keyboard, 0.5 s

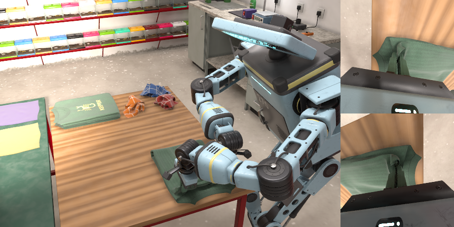R 188 872 979, -8 98 19, 35 21 -92, 4. L 36 872 921, -7 98 19, -35 -20 91, 6. Base. Camera 1693, -1 50 86, 100 2 0

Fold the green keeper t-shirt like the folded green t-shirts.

R> d5 s12 k3 l1 z17 L> d5 f1 s13 k3 l1 z15
